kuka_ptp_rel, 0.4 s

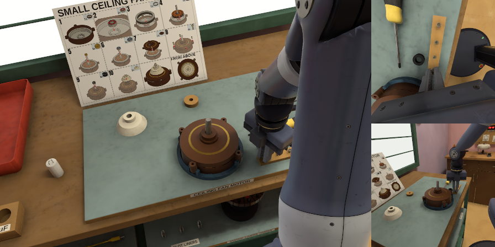R joints 32 27 114 0 38 -127, 337 -176 45, 1 -1 -100, -100 -9 0, 8. Torso joints 436. Base. Camera 22 190 674, 61 -31 -73, -53 -84 -8

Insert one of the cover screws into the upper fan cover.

PTP_REL {A1 -0.03, A2 -1.93, A3 -0.50, A4 0.00, A5 2.43, A6 0.03}
GRIP(0.5)
